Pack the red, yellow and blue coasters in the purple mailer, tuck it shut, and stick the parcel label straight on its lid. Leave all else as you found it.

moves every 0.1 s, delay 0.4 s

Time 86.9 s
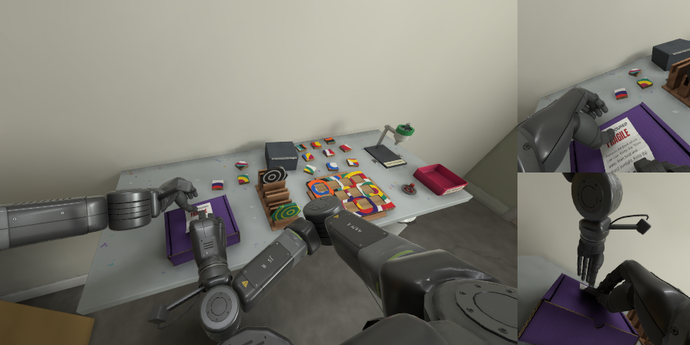C543 R462613320469564570484424563000t515539624i521552626m505554624r488547621l472550609e543603318 L451617343533592521527511404034t516477624i521428625m504428625r487427622l472425609e383547265

Rt500484499i499514500m500511501r500516501 Lt496503501
Rt500486499l500508500
Rt500490499i499503499r500507500l500506500
R501499499499500500500 Lt495500500
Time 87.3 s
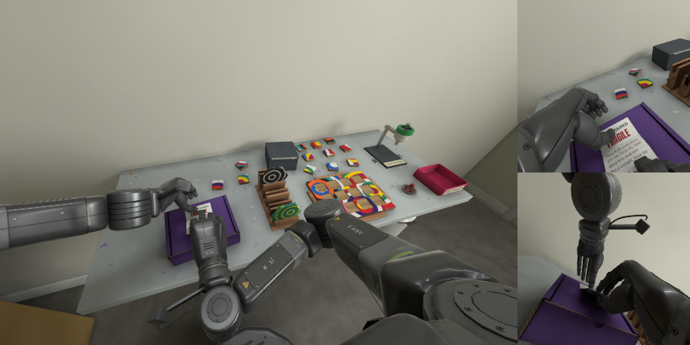C543 R462614320469564570485424563005t515536624i522555626m505558624r488552621l472554609e544604318 L451617343534592520527511404035t517478624i521428625m504428625r487427622l472425609e383546265

Rt500500501
Rt500505501
Rt500507501 Lt494500500
hold
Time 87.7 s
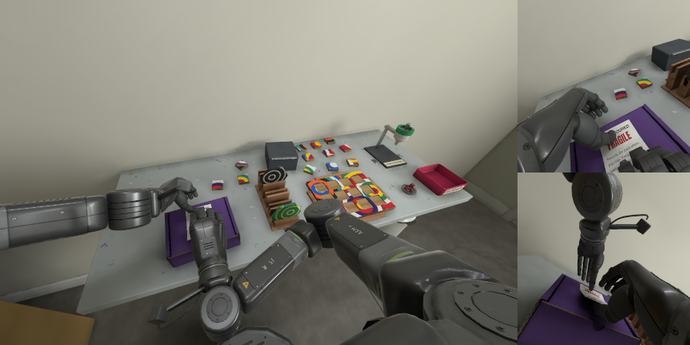C543 R462613320469564570485424563033t515521623i521568626m505568625r488567622l472567609e544604318 L451617342534592520527511404038t517480625i521428625m504428625r487427622l472425609e383546265

Lt494499500
hold
hold
Lt494500499
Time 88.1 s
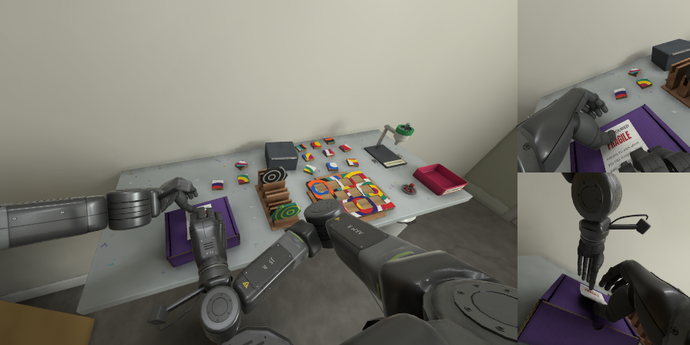C543 R462613319469565569485424564030t515524624i521568625m505569625r488569621l472570609e544604318 L451617343534592520527511404037t516480625i521428625m504428625r487427622l472425609e383546265

hold
R501499498e502505497
R502499496e503508494
R503499493e503510492
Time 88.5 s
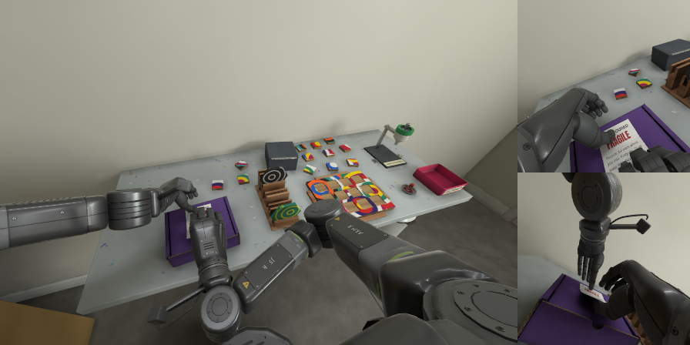C543 R462613320469565569485424564028t515525624i521568625m505569625r488569621l472570609e544604318 L451617343534592520527511404036t516479625i521428625m504428625r487427622l472425609e383546265

R504498490e502511491
R505498486e503515487 Lt495502500
R509496486t500495500i500505500m499504500r500505500l500505500e507516486 L499502500t495506500i500497500m500497500r500497500l501497500
R517492492501499498500t500494500i500506500m499506500r500506500l500507500e516513489 L499497500t495508501
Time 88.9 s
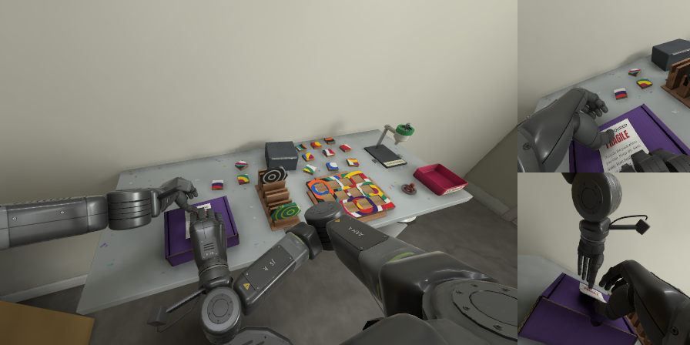C543 R462613319469565569484425564028t515525624i521568625m505569625r488569621l472570609e544606316 L451617342534592520527511404035t515477624i521428625m504428625r487427622l472425609e383546265

R524492496501499496500e524510491 L500492498500500501500t496508501i500497500m500497500r500497500
R527496495500499495500e527509490 L502487494499500502500t498506501l500499500
R524500492500499495500i500501500e525509488 L504486488498501505500t503500500
R518502492500499495500e519509488 L507492478496501509500t504498500
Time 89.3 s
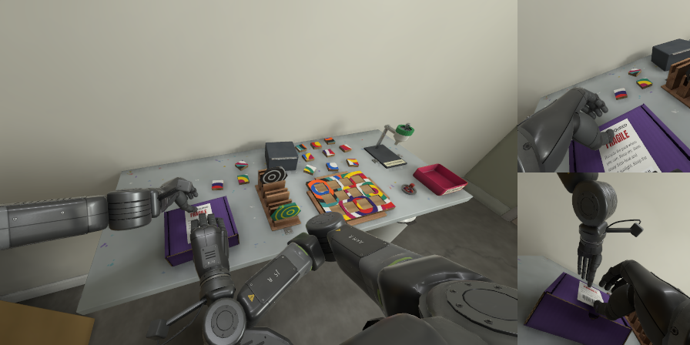C543 R464613314469565569484425564030t515524624i521569625m504569625r487570621l472571609e546611312 L451617343534592520527511404035t514478624i521427625m504427625r487426622l472424609e383546265

R510502494501499497500e512506491 L509498470494502512500
R504501497 L509502468492502513500t502498500
L508503472493501512500
L506507480495501508500
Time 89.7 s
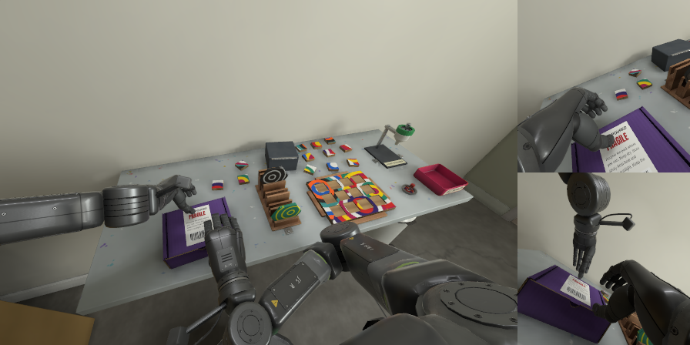C543 R474611311472567569478426563040t515520624i521574625m504574625r487574621l472577609e556615307 L452613340531593519527510404046t511485625i521424625m504424625r487424622l473422609e384542264

L504510488497501504500
L501511494
L501510498499500501500
L500508500
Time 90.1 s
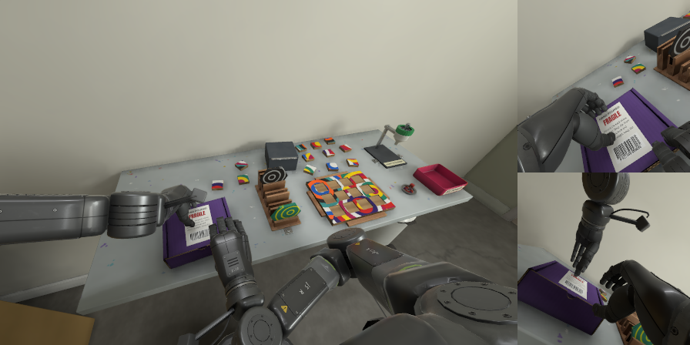C543 R477612310473567569476426563040t515519624i521574625m504574625r487575621l472577609e559617305 L454613328515598510524506403043t514483625i521424625m504424625r487424622l473422609e388536267

L501502500
L500494499
L505490498t501500500m500500501
L518491494
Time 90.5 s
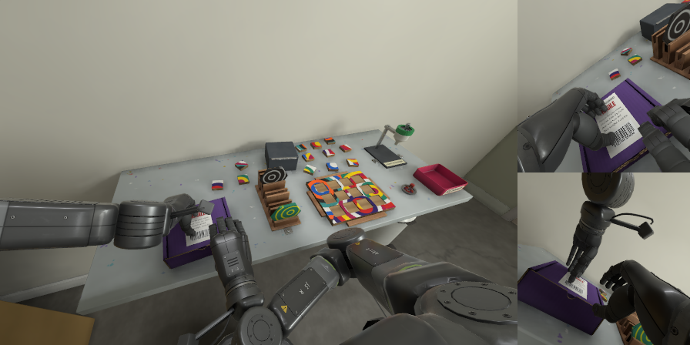C543 R477612310473567569476426563040t515519624i521574625m504574625r487575621l472577609e559617305 L455618325511599507523504403043t514483625i521424625m504424625r487424622l473422609e389537269

L526499491
L519507493
L507510498
L500510499e502505503
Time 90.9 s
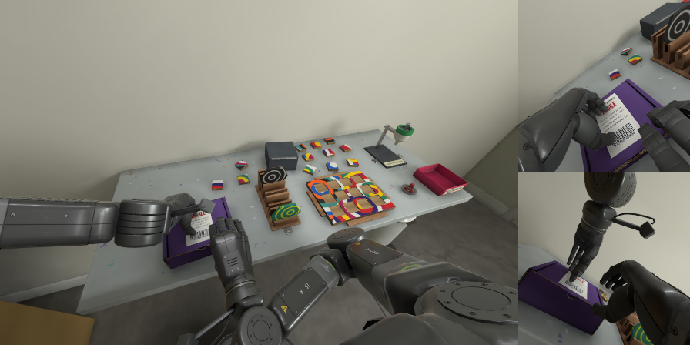C543 R477612310473567569476426563040t515519624i521574625m504574625r487575621l472577609e559617305 L455616325511599507523504403043t515482625i521424625m504424625r487424622l473422609e390536269

L499504500e501500501
L500495499e501495499
L503489504t499500500m500499501e503492500
L510490517e511493507
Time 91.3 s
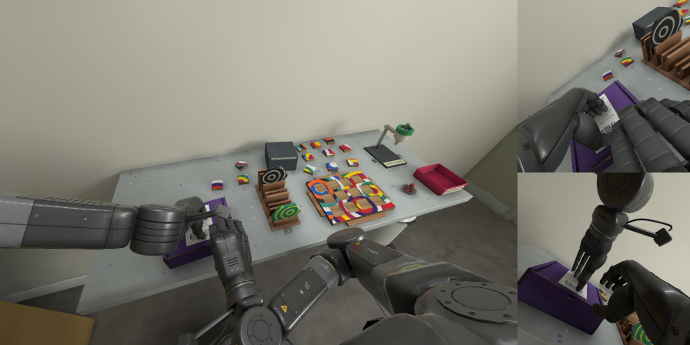C543 R476612310473567569476426563040t515519624i521574625m504574625r487575621l472577609e558617305 L462618322511599507523504403043t515482625i521424625m504424625r487424622l473422609e394538274

L513498523
L509507516
L503509505
L500507499
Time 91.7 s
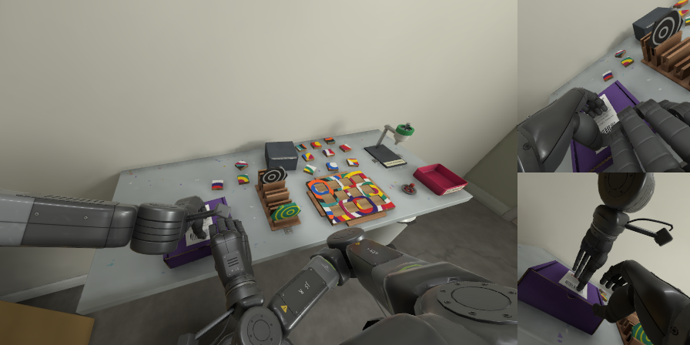C543 R477612310473567569476426563040t515519624i521574625m504574625r487575621l472577609e559617305 L463616323511599507523504403043t515482625i521424625m504424625r487424622l473422609e395536274

R500499499 L499504498
hold
hold
hold
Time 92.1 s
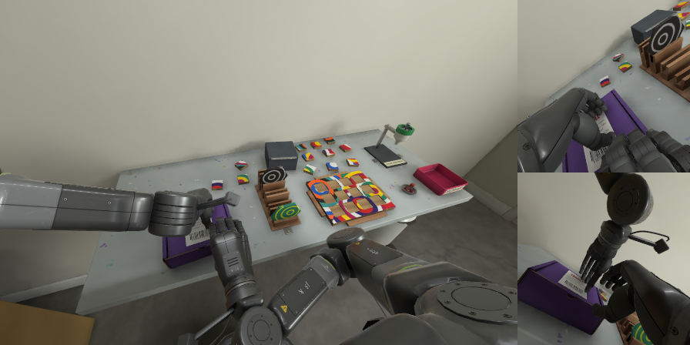C543 R476612310473567569476426563040t515519624i521574625m504574625r487575621l472577609e558617305 L466617330511599507523504403043t515482624i521424625m504424625r487424622l473422609e399537277

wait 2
R498500500
hold
Lt501500500
hold
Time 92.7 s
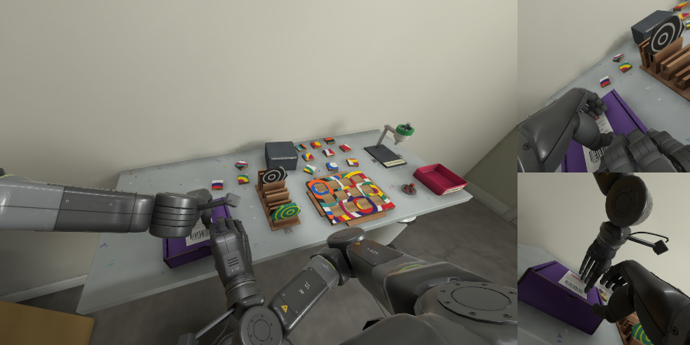C543 R477612310473567569476426563040t515519624i521574625m504574625r487575621l472577609e559617305 L466618330511599507523505403043t515482624i521424625m504424625r487424622l473422609e399537278

hold
R501498500e502502497 L499497498m499499501
R502496501e504504495 L496489498t501503500i500497500m499496501r500497500l500497500
R505493501e507503495 L487477497t500509500i500491500m499490501r500492500l500493500
R507490502t500497500i500503500m500502500r500503500l500502500e508502495 L477468495t499514500i500486500m500486500r500486500l500490500
R507485504499500500500t500492500i500508500m500508500r500508500l501506500e508503494 L466465489502501501500t499517500i500484500m501484499r500484500l500488498
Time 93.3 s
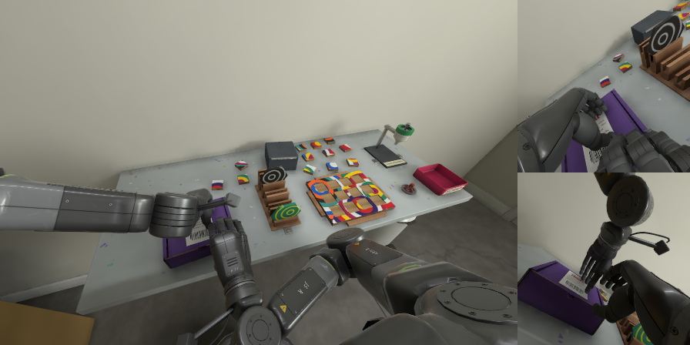C543 R476612310473567569476426563040t515519624i521574625m504574625r487575621l472577609e558617305 L466618330510599507523505403043t515482624i521424625m504424625r487424622l473422609e399537278

R507482506498500499500t500487500i500513500m500513500r500514500l500513500e504505492 L460467482503503503500t500517500i500484500m501484499r500483500l500487496
R506480506499503499500t500483500i500516500m500517500r500516500l500515498e497508490 L458470477504505506500t500516499i500484499m500484500r500486500l500487495
R506480507501506499500t500482500i500514500m500518500r500515500l500514496e490510488 L457471474505505507500t500511498m500489500
R504483506501507498500t500482499i500514500m501518500r500517500l501509496e486510488 L461474475505505507500r500493500l500494497
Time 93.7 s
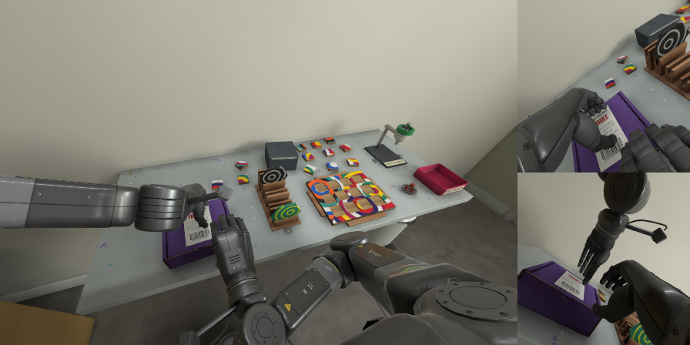C543 R478609311473567569476426563043t515518624i521576625m504576625r487576621l472578609e561618302 L460608328511599507523504403065t515493625i521413625m503412626r487413622l472412609e392529269

R504487505501506498500t500487498i500511499m501513499r500511500l500511495e486508491 L466479478504505506500
R503490503501505499500r500507500l499507496e489506492 L476484484503504505500
R502494502i500505499m500503500r500504500l499505497e493506492 L485490490502502503500
R502497502500502500500e497503494 L494494496501501502500
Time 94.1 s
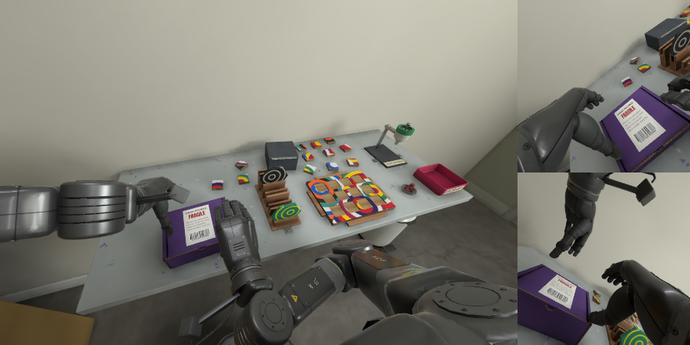C543 R481601314478568569478427565083t515498625i521594625m503596626r487595622l472596607e559622298 L442596319504599513516513402096t515511623i521394624m504395626r487396622l472398604e379524248

hold
hold
hold
hold
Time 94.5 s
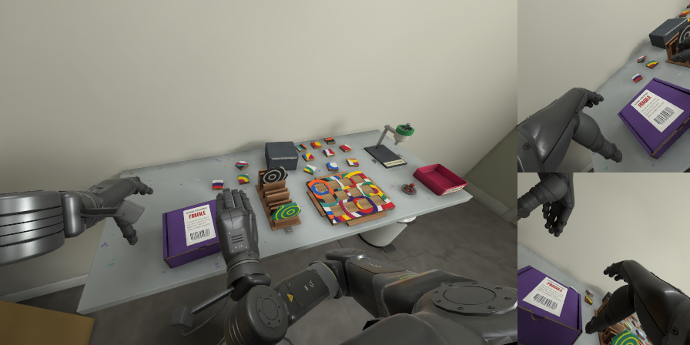C543 R482598316483568571480427565096t515488623i521604624m504606625r487605622l472604602e556624296 L434591314499598517511517402096t515512623i521394624m504394625r487393622l472396603e375523238

hold
hold
L501499501
hold
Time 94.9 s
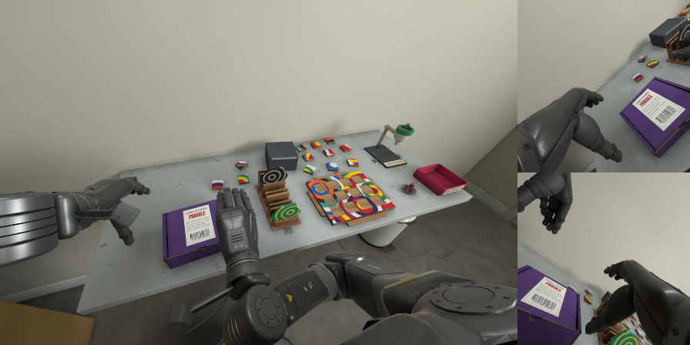C543 R482598316483568571481427566096t515488623i521606624m504607625r487607622l472604602e556624295 L433591314498598517510517402096t515512623i521394624m504394625r487393622l472396603e374523237

hold
hold
R501499500
hold
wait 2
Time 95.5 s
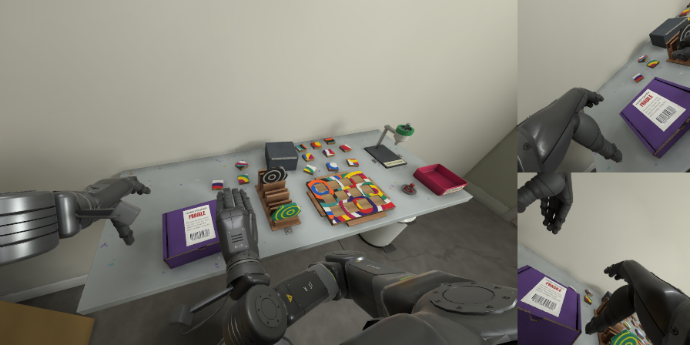C543 R482598316483568571481427566096t515488623i521606624m504607625r487607622l472604602e556624295 L433591314498598517510517402096t515512623i521394624m504394625r487393622l472396603e375523238

hold
hold
hold
hold
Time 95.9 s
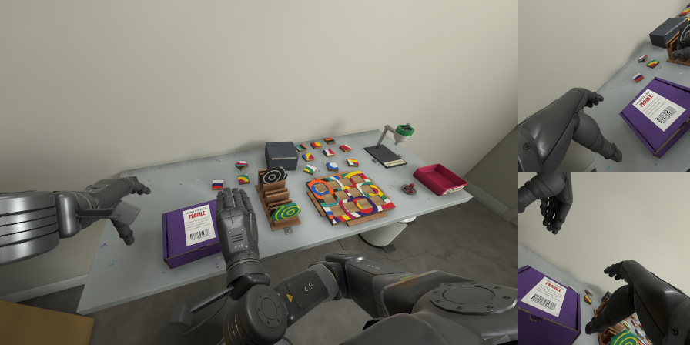C543 R482598316483568571481427566096t515488623i521606624m504607625r487607622l472604602e556624295 L433591314498598517510517402096t515512623i521394624m504394625r487393622l472396603e375523238

hold
hold
hold
hold
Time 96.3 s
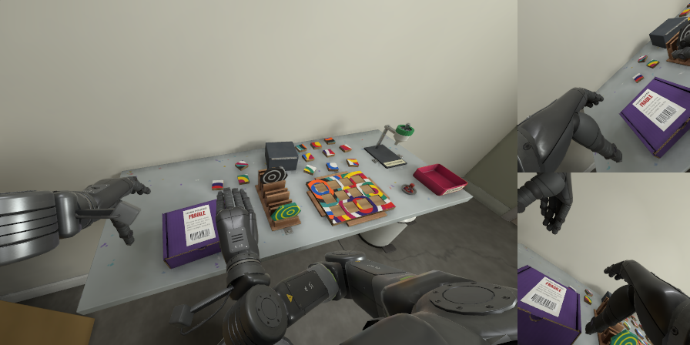C543 R482598316483568571481427566096t515488623i521606624m504607625r487607622l472604602e556624295 L433591314498598517510517402096t515512623i521394624m504394625r487393622l472396603e375523238

done
